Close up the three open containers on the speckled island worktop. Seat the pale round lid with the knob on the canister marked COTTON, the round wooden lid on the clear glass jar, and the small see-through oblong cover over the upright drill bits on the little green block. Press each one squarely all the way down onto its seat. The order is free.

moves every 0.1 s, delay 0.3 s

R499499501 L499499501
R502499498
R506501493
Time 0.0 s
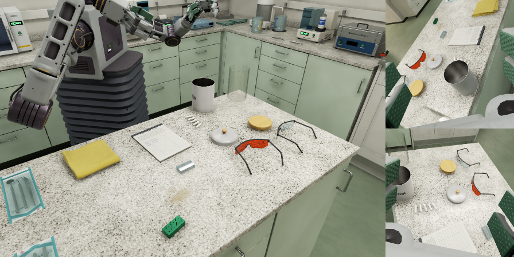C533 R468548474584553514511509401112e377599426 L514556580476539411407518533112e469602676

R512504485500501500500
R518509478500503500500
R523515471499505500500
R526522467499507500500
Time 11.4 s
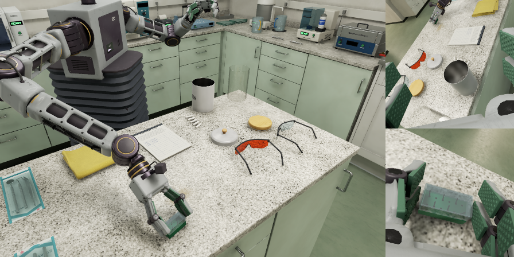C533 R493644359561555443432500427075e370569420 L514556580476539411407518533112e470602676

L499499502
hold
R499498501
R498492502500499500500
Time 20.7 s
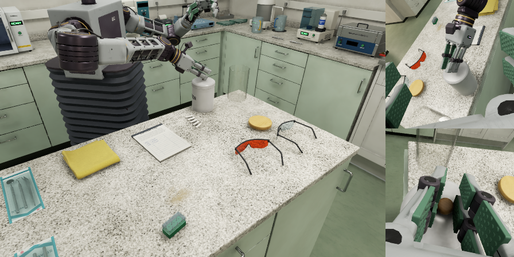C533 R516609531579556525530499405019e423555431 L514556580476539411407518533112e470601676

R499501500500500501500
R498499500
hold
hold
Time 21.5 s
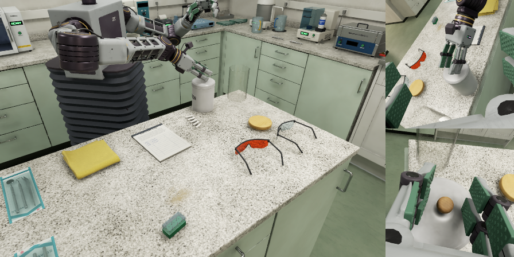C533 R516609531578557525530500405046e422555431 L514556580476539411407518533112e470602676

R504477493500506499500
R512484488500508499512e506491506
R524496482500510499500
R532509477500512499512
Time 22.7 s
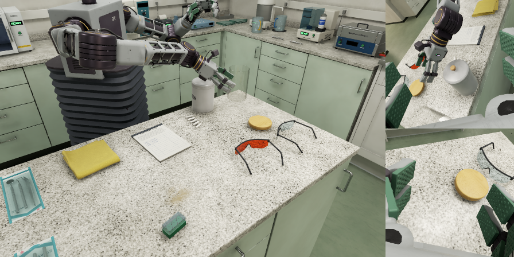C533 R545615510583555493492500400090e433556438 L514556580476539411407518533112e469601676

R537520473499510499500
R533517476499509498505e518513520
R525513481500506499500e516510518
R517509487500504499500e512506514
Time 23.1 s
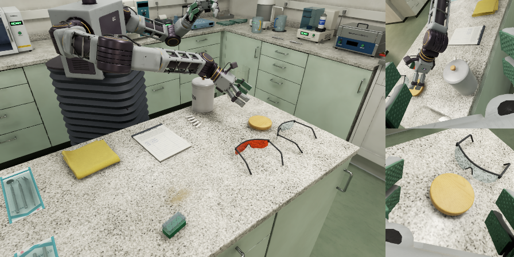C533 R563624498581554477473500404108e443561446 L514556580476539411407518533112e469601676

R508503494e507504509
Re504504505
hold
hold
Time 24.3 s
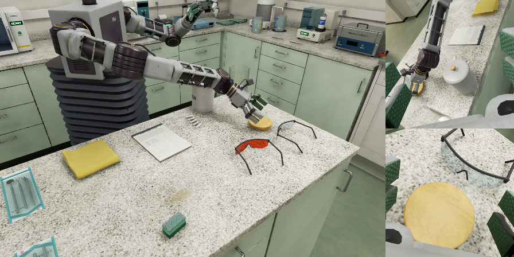C533 R578639489579553470465500406111e451570456 L514556580476539411407518533112e470602676

R500507499
hold
hold
R499498500500500500460
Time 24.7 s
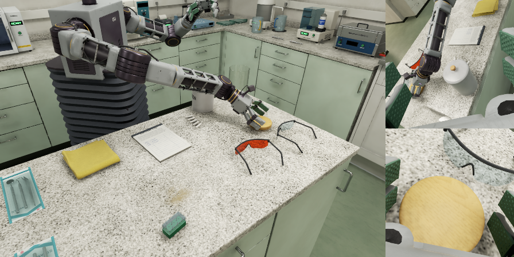C533 R579645489580553470465500406111e453574458 L514556580476539411407518533112e470602676

R499499500500500500460
R499499500500500500460
hold
hold
R498498500501500500460
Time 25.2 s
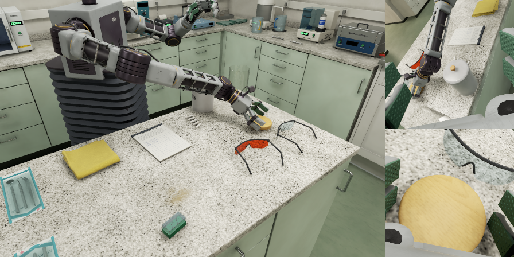C533 R579645489580553470465500406111e453575458 L514556580476539411407518533112e469602676

R498498500501500500490
R499498500500500500490
R499498500500500500490e502498504
hold
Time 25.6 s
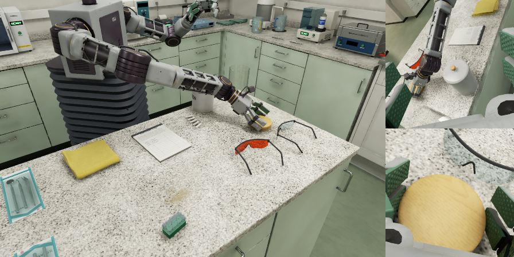C533 R579645489580553471465501406097e453575458 L514556580476539411407518533112e470602676

R499498500500500500500
hold
hold
hold
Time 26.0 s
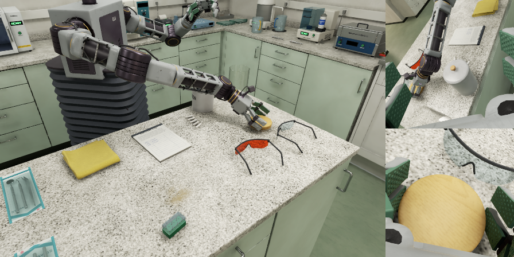C533 R579645489579553471465501406097e453574458 L514556580476539411407518533112e469601676

hold
R498488500500498500500
R498477501500497500500
R498465505500494500500
R497459512500492500500e495479492 Le501501498
R495455521500490500500e495477493 Le502500497
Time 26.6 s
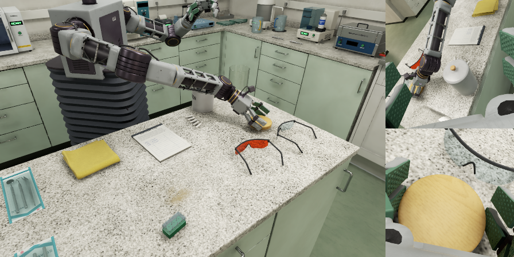C533 R579645489579553471465500406097e453574458 L514556580476539411407518533112e469602676

R492456530500488500500e496477495
R491460536500487500500
R491462539500486500500
R491464541500486500500
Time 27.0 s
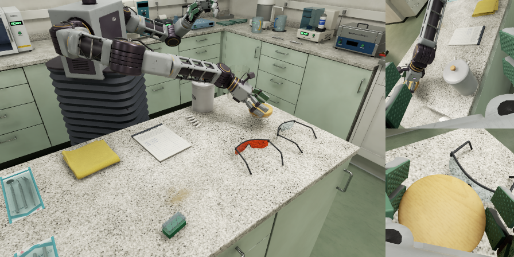C533 R578629493582553480476500403097e450565453 L514556580476539411407518533112e469602676

R490463541500486500500
R489466543500485500500e501482505
R489470545500485500500e503482508
R488477548500485500500e505487510
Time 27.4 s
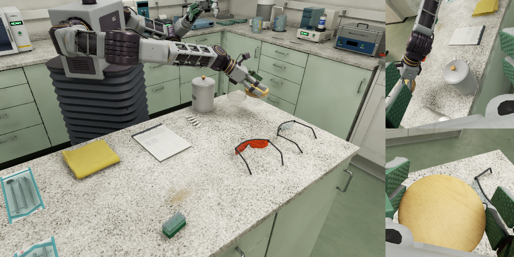C533 R575613509585553496496500400097e448557452 L514556580476539411407518533112e469602676

R488483550500485500500e508491513
R487491552500486500500e510495515
R487496551501488500500e512499517
R488500548501490500500e512501518
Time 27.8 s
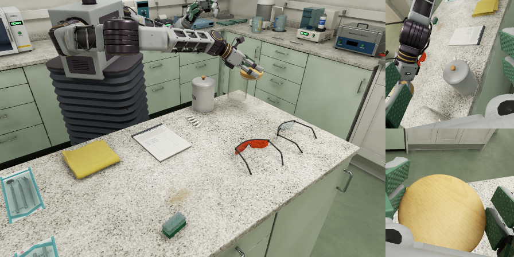C533 R571601528584553514517499401097e448550454 L514556580476539411407518533112e469602676

R489502542500492500500e512503518
R491501531500494500500e510503515
R493500521500496500500e507502511
R496500510e504501507
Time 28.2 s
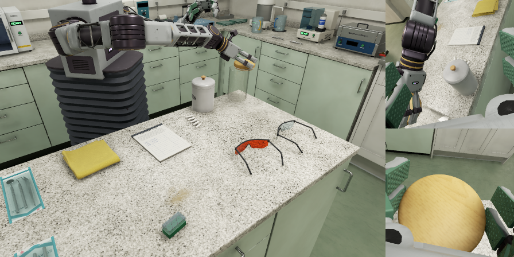C533 R566600549580553529534500406097e452549460 L514556580476539411407518533112e469602676

R498499503
hold
R498498499
R498499499
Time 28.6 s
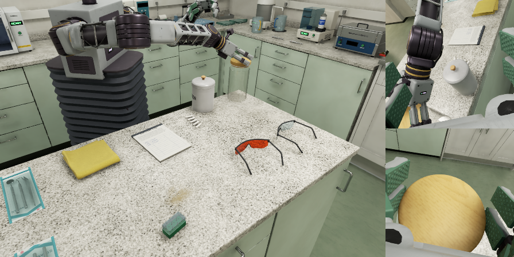C533 R564601559578553533540500408097e455549464 L514556581476539411407518533112e469602676

R498503496
R498507494
R498511495
R498511497
R498509499
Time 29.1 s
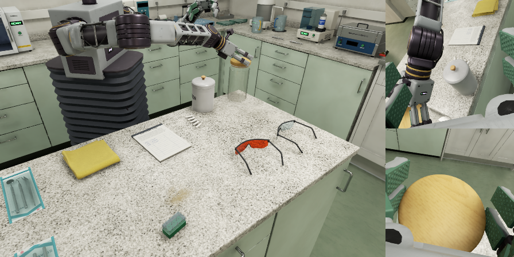C533 R564601559578553533540500408097e455549464 L514556581476539411407518533112e469602676

R498509499
R499512499
R499513498
R499512498
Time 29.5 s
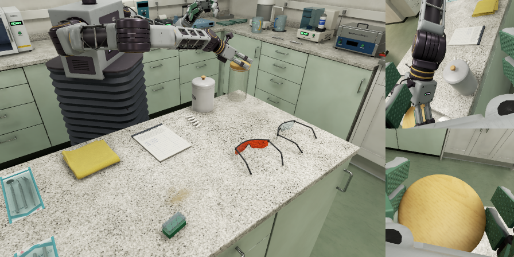C533 R563605558578553533540499408097e455552463 L514556580476539411407518533112e469602676

hold
hold
hold
R499509498
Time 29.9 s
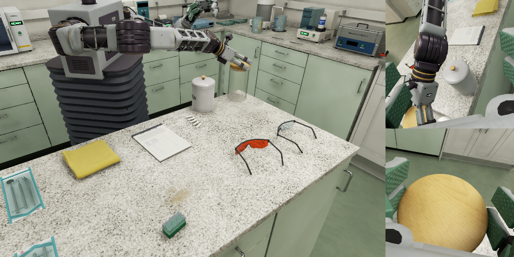C533 R563606558579552533540498408098e455553463 L514556581476539411407518533112e470602676

R499510498e502502503
hold
hold
R499512497
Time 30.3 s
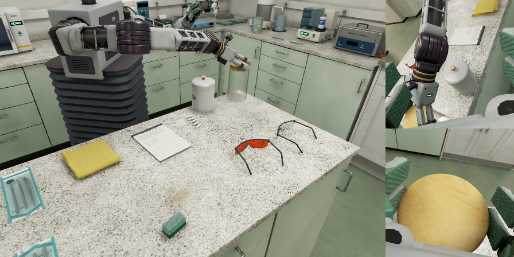C533 R563607558578552533540498408098e455554463 L514556581476539411407518533112e470602676

R499513497
hold
hold
R499514498
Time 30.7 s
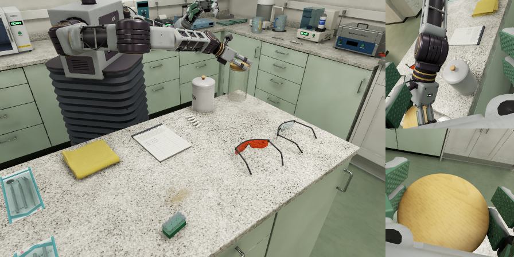C533 R563607558578552534540499408098e455553463 L514556581476539411407518533112e470602675

R499515498
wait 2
R499507498
R499500499
R498493500
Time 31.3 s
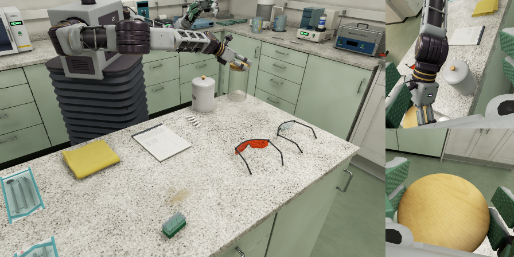C533 R563607558579552534540500408098e455554463 L514555580476539411407518533112e470602675

R498487501500500500500
R498486501
hold
hold
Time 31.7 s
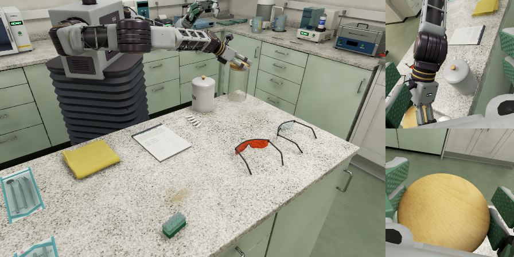C533 R563607558578554533540500408098e455553463 L515556580476539411407518533112e470602675

hold
hold
hold
hold
R498499499
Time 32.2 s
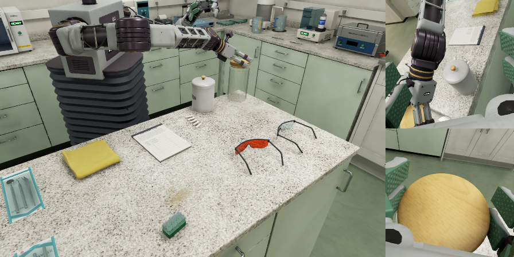C533 R563604559578553534540500408098e455551463 L514556581476539411407518533112e469602676

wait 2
R498498499
hold
R498499500
R499501501e503499505
R499504501
R498504500
R498505499
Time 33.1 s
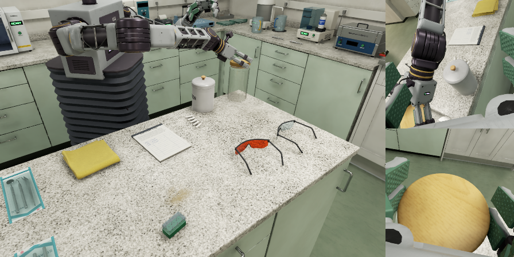C533 R563604559578553534540500408098e455552463 L514556580476539411407518533112e469602676

R498504499
R499503499500500500510
R498501500500500500508
hold
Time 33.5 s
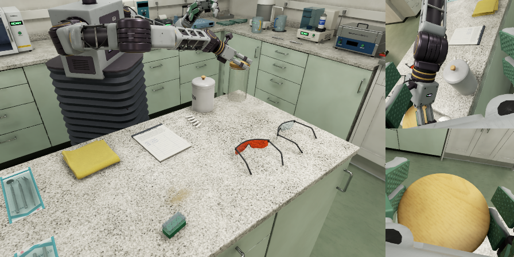C533 R563606559578553534540500408098e455552463 L514556581476539411407518533112e469601676

hold
hold
hold
R500496498
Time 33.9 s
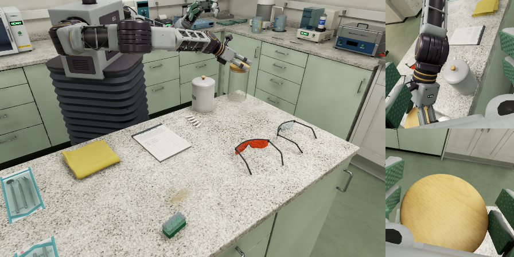C533 R563607559578553534540500408106e456553464 L514556580476539411407518533112e469601676

R500495497500500500460
R500495497500500500460
R499497498500500500460
R499498499500500500460
R499499499500500500490
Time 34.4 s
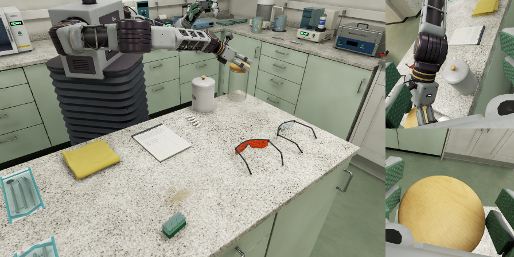C533 R563606559578553534540500408102e455552463 L514556581476539411407518533112e469601676

R499502499500500500490
R498504499500500500490
R499507499
R499509499
hold
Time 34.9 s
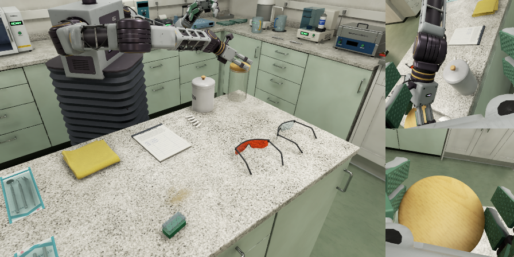C533 R564606559578553534540500408097e455552463 L514556581476539411407518533112e469601676

hold
R499505499500500500515
R499502499
R500497499500500500500
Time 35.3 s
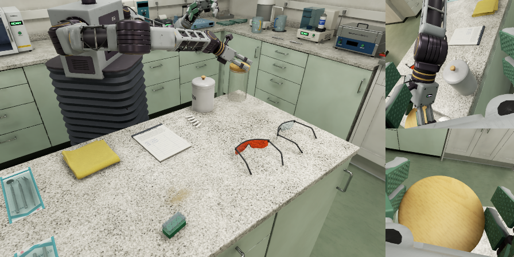C533 R563606559578553534540500408097e455553463 L514555580476539411407518533112e469601676

R498494499
hold
hold
hold
